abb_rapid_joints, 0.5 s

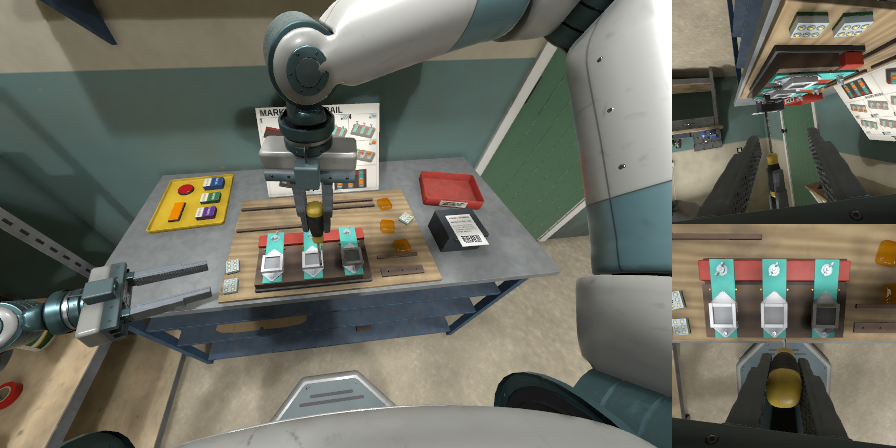R joints 119 17 -97 122 115 -78 108, 415 -2 251, 0 0 -100, -15 -99 0, 29. L joints -31 57 24 138 -61 49 -57, 374 238 155, 33 -91 -26, 94 34 0, 54. Torso joints 632. Base. Camera 132 -7 574, 65 -7 -75, -11 -99 0
T_ROB_R: MoveAbsJ [119.2,17.3,-96.9,121.5,114.9,-77.8,108.3], vmax, fine, tool0;
T_ROB_R: g_MoveTo 28.9;
T_ROB_L: MoveAbsJ [-30.9,57.4,24.1,137.8,-60.5,49.1,-57.0], vmax, fine, tool0;
T_ROB_L: g_MoveTo 54.3;
Set_torso [631.8];
Set_base [0.0,0.0,0.0];

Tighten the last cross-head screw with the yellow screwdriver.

T_ROB_R: MoveAbsJ [111.1,20.4,-87.8,123.5,111.4,-87.0,45.5], vmax, fine, tool0;
T_ROB_R: g_MoveTo 20.5;
T_ROB_L: MoveAbsJ [-31.0,57.3,24.2,137.8,-60.5,49.2,-57.1], vmax, fine, tool0;
